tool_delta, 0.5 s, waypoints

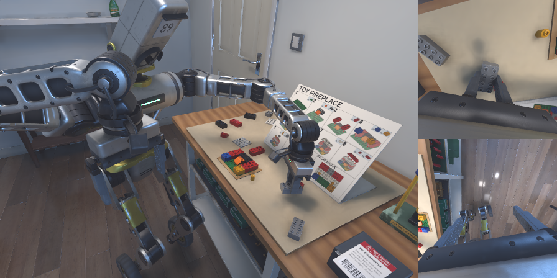R -143 305 339, 0 100 0, -69 0 -72, 110. L 276 526 561, 1 100 0, -1 0 100, 31. Base. Camera 588, 0 52 85, 100 -1 0

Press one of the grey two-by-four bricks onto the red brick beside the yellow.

R500500500 L589615484500501459487 B500500500
